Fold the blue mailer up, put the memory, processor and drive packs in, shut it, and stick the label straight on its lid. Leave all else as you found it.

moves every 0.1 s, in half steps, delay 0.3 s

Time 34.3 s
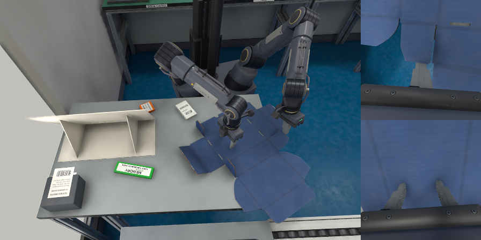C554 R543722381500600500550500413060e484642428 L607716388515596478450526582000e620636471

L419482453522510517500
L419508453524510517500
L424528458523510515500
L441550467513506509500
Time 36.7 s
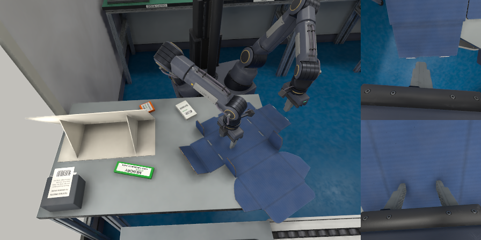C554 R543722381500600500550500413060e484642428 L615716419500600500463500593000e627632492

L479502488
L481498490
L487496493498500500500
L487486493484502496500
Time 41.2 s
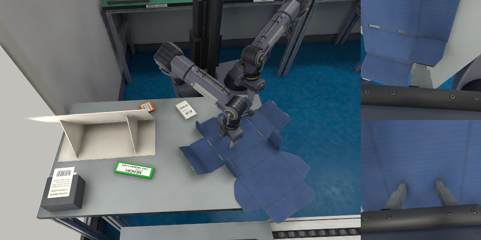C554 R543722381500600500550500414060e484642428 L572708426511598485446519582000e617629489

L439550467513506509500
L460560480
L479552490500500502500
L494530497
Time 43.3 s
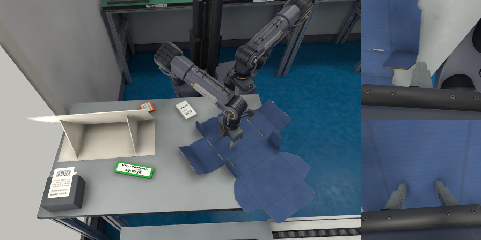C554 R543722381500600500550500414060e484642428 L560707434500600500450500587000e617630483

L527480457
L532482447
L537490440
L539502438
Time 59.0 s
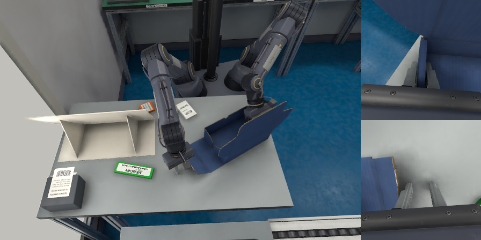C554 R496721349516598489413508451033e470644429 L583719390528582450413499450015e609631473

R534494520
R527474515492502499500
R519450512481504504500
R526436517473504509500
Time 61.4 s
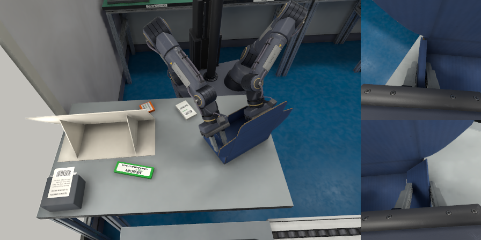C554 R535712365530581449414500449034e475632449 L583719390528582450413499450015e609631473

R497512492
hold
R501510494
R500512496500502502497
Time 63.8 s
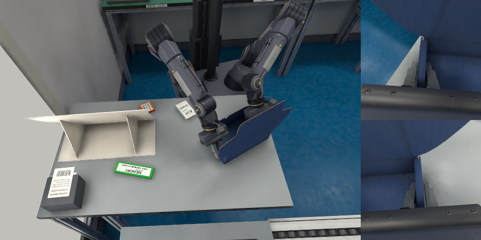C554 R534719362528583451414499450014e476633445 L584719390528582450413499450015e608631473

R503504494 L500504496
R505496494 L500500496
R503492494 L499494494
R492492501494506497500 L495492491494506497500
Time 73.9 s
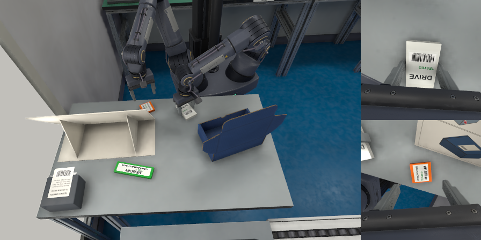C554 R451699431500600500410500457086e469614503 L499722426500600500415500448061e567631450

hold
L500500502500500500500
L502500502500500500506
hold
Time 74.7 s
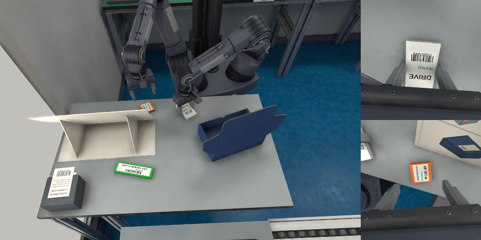C554 R451699431500600500410500457086e469614503 L499722426500600500415500448057e567631450

L515404492500564500500
L538422480500568500500
L562448467500568500500e560496486
L584468453500568500500e573502480
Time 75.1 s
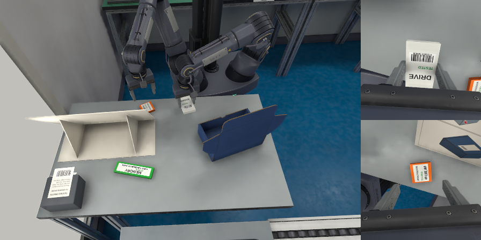C554 R451699431500600500410500457086e469614503 L501705425500600500401500483057e572628452

L595480444500568500500
L597488442500568500500
L597488442500568500500
L599488442498568498500
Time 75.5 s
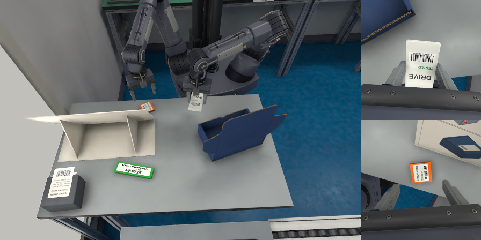C554 R451699431500600500410500457086e469614503 L516697416500600500405500532057e587627448

L599486442498568500500
L599488442500568500500
L597494442500566500500e560526488
L578516448500552500500e546530483
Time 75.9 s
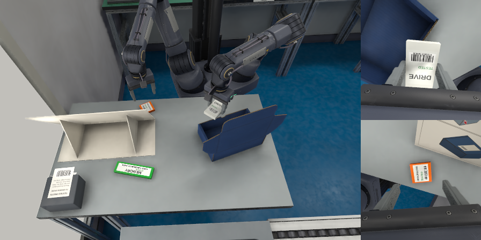C554 R451699431500600500410500457086e469614503 L537695403500600500431500573057e602629447

L557534456498536500500e530528481
L531528475498520498500
L511510493
hold
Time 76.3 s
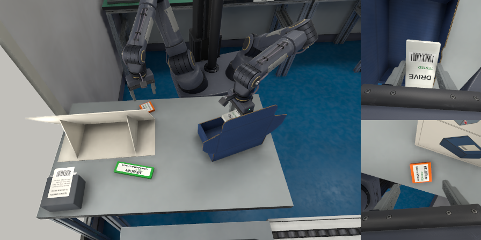C554 R451699431500600500410500457086e469614503 L553698392499600500463499593057e612635444

L500498504
hold
hold
hold
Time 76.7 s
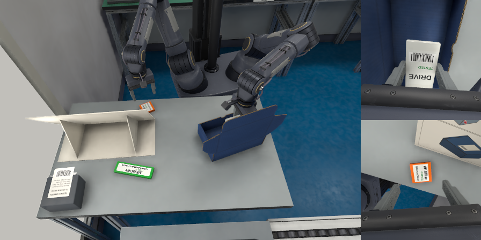C554 R451699431500600500410500457086e469614503 L554699391500600500466500594057e612636443

L500498504
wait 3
L502538500
L502580500
L502600500
L502592500
L502562502500498502500e506526483
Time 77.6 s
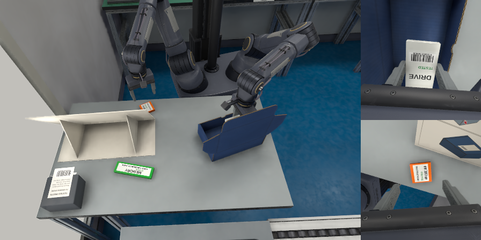C554 R451699431500600500410500457086e469614503 L554705391500600500466500594057e613638442

L502532502500498500517e505518489
L502506502500500500500
L502500502
hold
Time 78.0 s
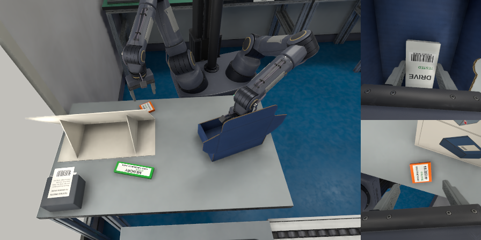C554 R451699431500600500410500457086e469614503 L554721390500600500466500594057e614643438

hold
hold
hold
hold
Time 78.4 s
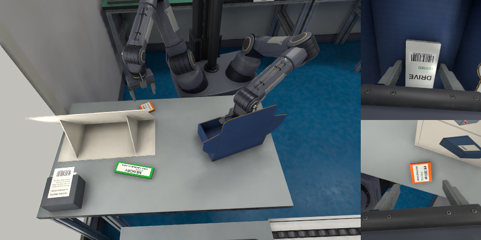C554 R451699431500600500410500457086e469614503 L555722390500600500466500594074e614643438

R500540504500500500497 L500462504
R500584504500498502500 L499424506
R500604504 L499392508
R502596504 L506386515500500500496
R502564504500500500500 L539404526
R502530502500500500473 L579430535e558466559
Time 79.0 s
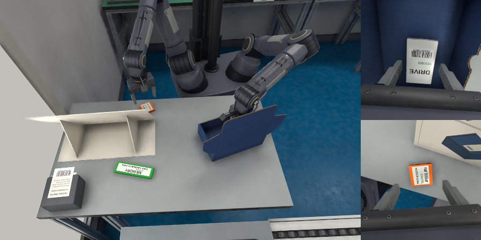C554 R451711431500600500410500456086e468612495 L554712391500600500466500594074e613638442

L608454540e575472569
R502500502 L618470543500500500496e574474577
L618476541
R500498502 L618476541500500500496
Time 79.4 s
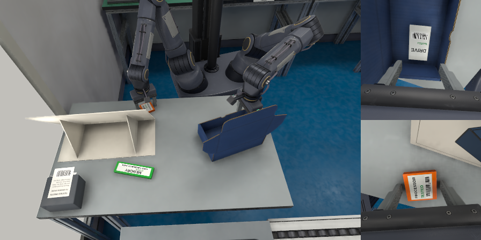C554 R451723432500600501410500456061e468611487 L565694396500600500466500594070e623630454

L618476541
L622476542502500500496
L618476539
L616478539500500498496e518484576
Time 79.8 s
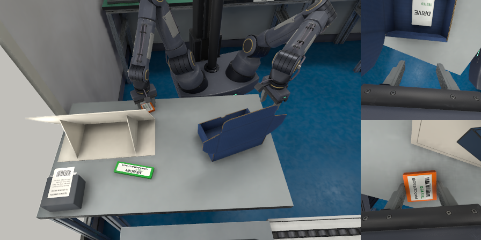C554 R451723432500600500410500456059e468611487 L590688405500600499466501594063e635624473

L608478538
L593482534500500500496
L556488520
L519494508500500498496
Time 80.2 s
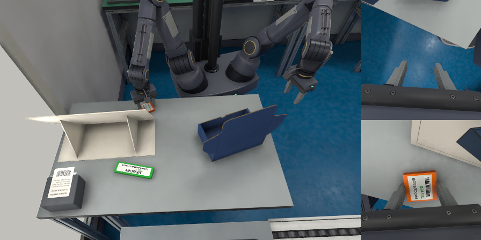C554 R451723432500600500410500456059e468610486 L615684413500600500466500594055e639621489

L500498500500500498500
L498500500500500500496
L500500502
L500500502500500500496
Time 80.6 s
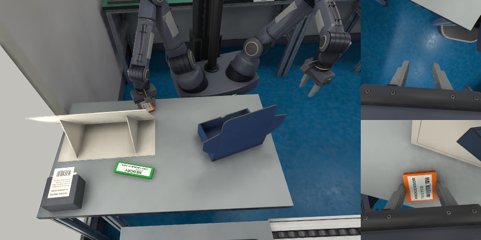C554 R451723432500600500410500456059e468610486 L625682416500600500466500594047e638620493

L500498502
L500498502500500500496
hold
R500496502 L500500502500500500495
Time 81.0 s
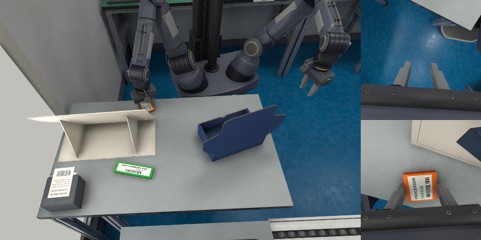C554 R451723432500600500410500456059e468610486 L624682416500600500466500594039e638620493

R500468502500490500500
R500430500500474500500
R513400493500460500500
R530390485500450500500
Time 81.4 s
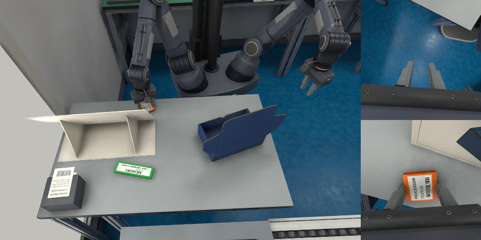C554 R451722432500600501411500455059e468611489 L625682416500600500466500594030e638620493

R562416469500446500500
R594450448500446498500
R614480436500450498500 L500498500
R618490434500452500500
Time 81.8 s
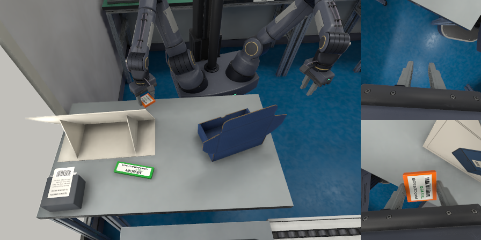C554 R455702429499600500428499431059e466614501 L625682416500600500466500594030e638620493

R620490435500450500500
R618490434500450498500
R618492434498452498500
R618492434498452498500
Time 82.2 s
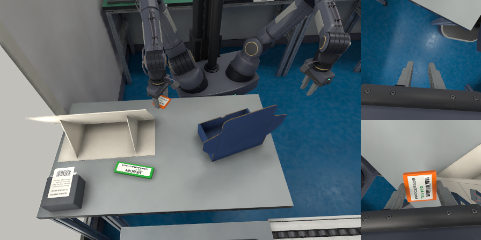C554 R478697416499600500458500409059e464612486 L625682416500600500466500594030e638620493

R620490435498452498500
R618490434500452498500
R618492434500452500500
R614494436498454500500
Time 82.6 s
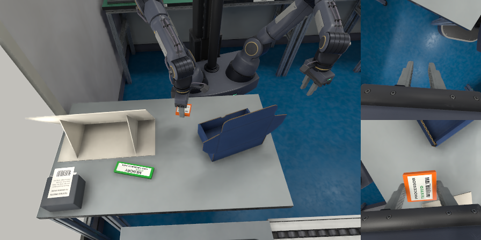C554 R502695402499600500492500400059e470610465 L625682416500600500466500594030e638620493

R593512442498462498500
R566536451500474498500
R536536468500486498500
R511516487498496500500
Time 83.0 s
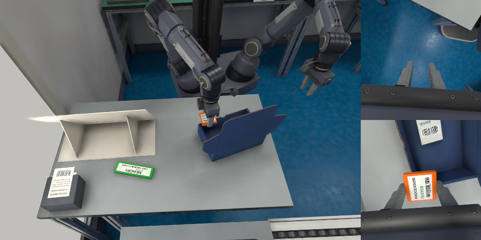C554 R527694388499600500526500403059e482613446 L625682416500600500466500594030e638620493

hold
hold
hold
hold
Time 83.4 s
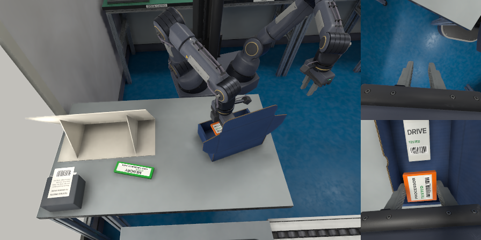C554 R534700383500600500534500406059e486615440 L625682416500600500466500594030e638620493

hold
R496498502
hold
hold
hold
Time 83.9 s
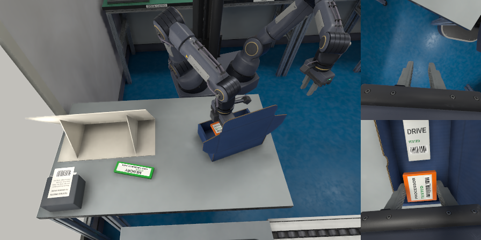C554 R533699383500600500534500406059e486615440 L625682416500600500466500594030e638620493

R500538500
R502578500
R500600500
R500594500
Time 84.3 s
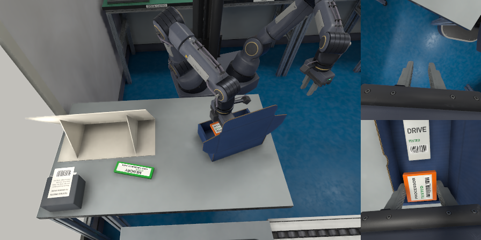C554 R533702383500600500534500406059e487616439 L625682416500600500466500594030e638620493

R500562502
R500530502500500498517
hold
hold
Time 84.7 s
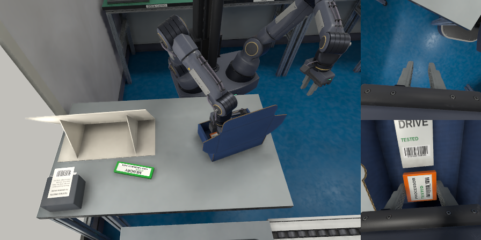C554 R533721382499600500534500406059e490620432 L625682416500600500466500594030e638620493

hold
hold
hold
hold
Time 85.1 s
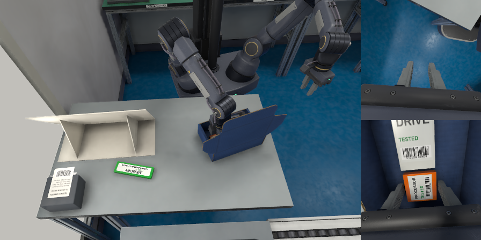C554 R533722382500600500534500406076e490620432 L625682416500600500466500594030e638620493

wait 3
R500500502
hold
hold
R500498502
hold
R500492502
R500460504
R497424506
R493394511498500502500
R483380512498502502500
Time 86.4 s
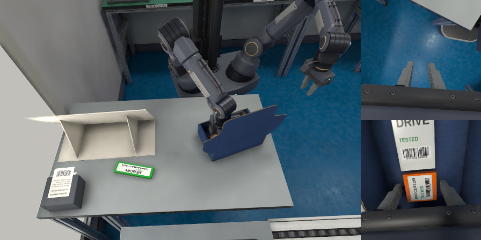C554 R534721383500600501534500406076e489619433 L625682416500600500466500594030e638620493

R447398502499510508500
R407428488500516516500
R380450477500520522500
R371460470500522522495
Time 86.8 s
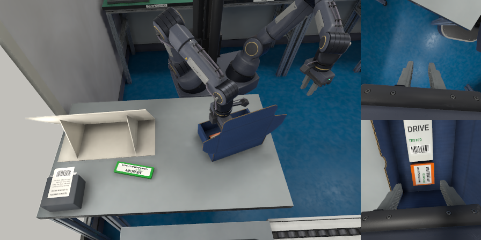C554 R531698384499600499533499406076e484614443 L625682416499600500466500594030e638620493

R369470464500524522500
R370478458499524524500
R373488448497524526500
R378496440497524526500
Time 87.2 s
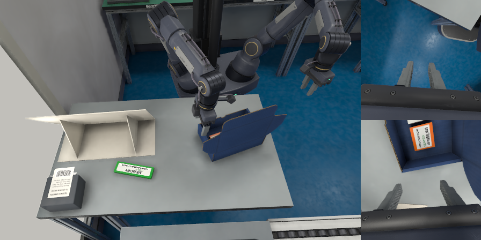C554 R506688379485599500518503402076e480613446 L625682416500600500466500594030e638620493

R383506431497524526500
R387514425497524524500
R392520418497524524500
R402526421498522522500
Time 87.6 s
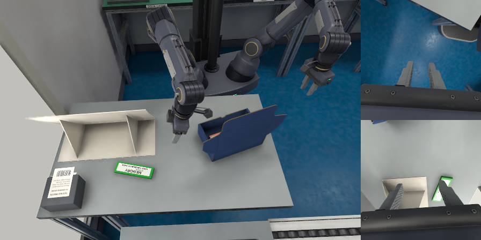C554 R480686367468595503500504400071e480617438 L625682416500600500466500594030e638620493

R424544437498516518500
R450556458496510514500
R478540481497504508500
hold
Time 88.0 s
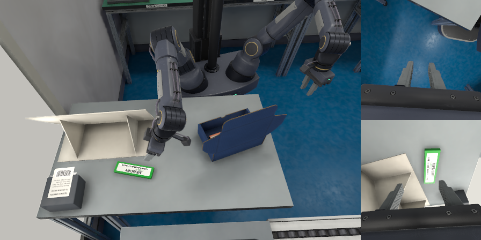C554 R459691351454589509483502402071e483629422 L625682416500600500466500594030e638620493

R500500500
hold
R500506502
R502540502
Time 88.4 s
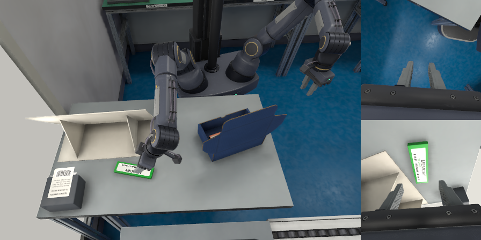C554 R454698347451586510480500402071e483632418 L624682416500600500466500594030e638620493

R502580502
R502600500
R502596502
R502566502
